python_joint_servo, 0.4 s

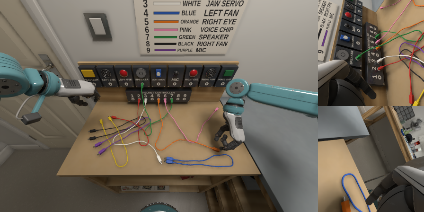R joints 95 52 -99 99 120 -99 -151, 385 -249 61, -6 33 -94, -98 -18 0, 12, tips 15 28 124, 16 66 125, 6 43 74. L joints 64 67 -37 130 69 -74 -9, 490 267 196, 35 24 -91, -57 82 0, 11, tips 16 -29 124, 15 -66 126, 6 -43 74. Torso joints 238. Base. Head 0 46. Camera 177 0 493, 70 0 -72, 0 -100 0
right.servo_j([1.663, 0.913, -1.722, 1.729, 2.101, -1.720, -2.627])
right.gripper.move(0.012)
right.move_thumb(0.015, 0.028, 0.124)
right.move_index(0.016, 0.066, 0.125)
right.move_middle(0.006, 0.043, 0.074)
left.servo_j([1.108, 1.173, -0.650, 2.264, 1.207, -1.288, -0.150])
left.gripper.move(0.011)
left.move_thumb(0.016, -0.029, 0.124)
left.move_index(0.015, -0.066, 0.126)
left.move_middle(0.006, -0.043, 0.074)
torso.move(0.238)
base.move(0.000, 0.000, 0.000)
head.move(0.000, 0.801)

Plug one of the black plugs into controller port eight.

right.servo_j([1.663, 0.994, -1.676, 1.720, 2.177, -1.638, -2.472])
right.gripper.move(0.011)
right.move_index(0.015, 0.066, 0.125)
left.servo_j([1.026, 1.154, -0.727, 2.406, 0.851, -1.426, 0.225])
left.gripper.move(0.010)
left.move_thumb(0.016, -0.028, 0.124)
head.move(0.002, 0.801)
